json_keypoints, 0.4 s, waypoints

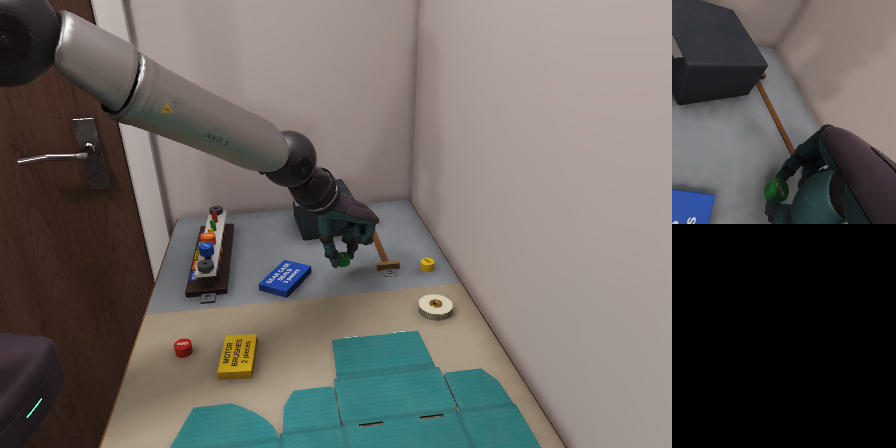R 479 450 44, 0 0 -100, 59 81 0, 10, tips 15 28 124, 16 61 126, 6 44 68, -9 40 60, -21 40 54. Base. Camera 605 -289 483, -16 88 -45, 99 17 -3
{"arm": {"points": [478.6, 449.8, 164.3, 470.3, 437.7, 44.3, 488.0, 462.0, 44.4], "thumb": [15.1, 27.8, 124.3], "index": [15.8, 61.3, 125.7], "middle": [6.2, 44.4, 68.2], "ring": [-9.5, 39.8, 59.9], "little": [-21.1, 39.8, 54.0]}, "base": [0.0, 0.0, 0.000]}

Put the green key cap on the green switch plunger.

{"arm": {"points": [380.6, 475.5, 223.0, 374.9, 467.3, 103.0, 386.8, 483.4, 103.0], "thumb": [16.0, 40.4, 121.3], "index": [17.6, 48.6, 121.8], "middle": [6.3, 44.5, 63.8], "ring": [-9.5, 40.8, 56.9], "little": [-20.9, 41.6, 50.9]}, "base": [0.0, 0.1, 0.000]}
